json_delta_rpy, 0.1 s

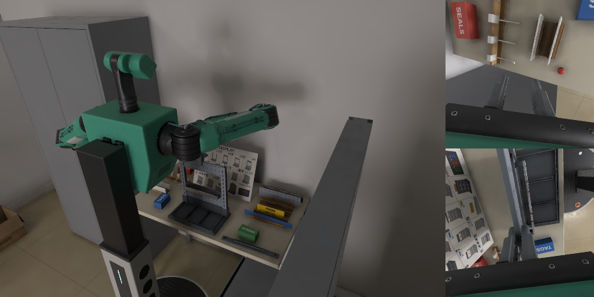R 412 -67 327, 1 0 -100, -100 0 -1, 7. L 447 350 185, 35 -1 -94, -94 2 -35, 36. Base. Camera -706 -856 1149, 76 44 -48, 49 -87 -4

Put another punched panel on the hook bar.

{"right": {"position": {"x": -0.1, "y": 0.0, "z": -15.2}, "grip": 0.00}}
